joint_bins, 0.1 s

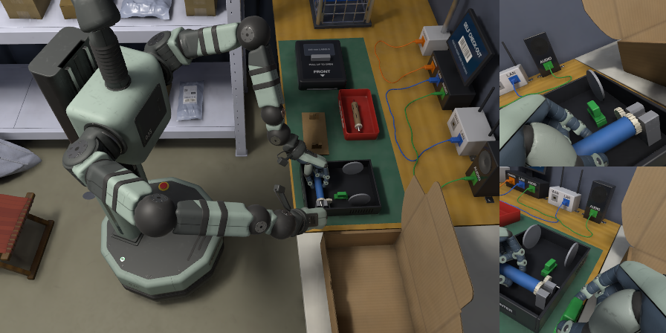R joints 111 26 49 74 12 -26 -30, 625 -64 888, -22 48 -85, 92 39 -1, 15, tips 13 20 105, 13 58 106, 5 38 53, -9 36 47. L joints 119 10 31 100 21 34 24, 618 72 824, 34 -43 -84, -91 -39 -16, 12, tips 13 -21 104, 13 -54 106, 6 -38 53, -8 -36 47. Torso joints 630. Base. Camera 696 -671 1995, -21 52 -83, 93 36 -2

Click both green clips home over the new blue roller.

128 128 128 128 128 128 128 0 128 128 128 128 128 128 128 128 128 128 128 128 128 128 128 128 128 128 128 40 128 129 128 128 127 128 128 128 128 128 128 128 128 128 128 128
